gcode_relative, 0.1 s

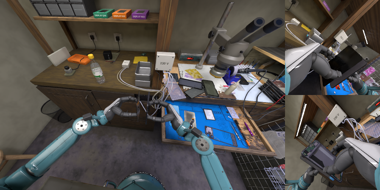R 428 5 223, 0 100 0, 100 0 1, 57, tips 14 10 124, 21 80 125, 4 83 126. L 431 76 223, 1 -100 -1, -100 -1 0, 54, tips 14 -11 125, 21 -78 125, 4 -82 125. Base. Camera 194 10 585, 65 9 -75, 14 -99 0

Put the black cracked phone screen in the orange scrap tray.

T1 G91 G1 X0.0 Y0.0 Z0.0 A0.0 B0.0 C0.0 S42.6
T2 G91 G1 X0.0 Y0.0 Z0.0 A0.0 B0.0 C0.0 S39.0
M100 (base) 1.2 32.5 -1.5
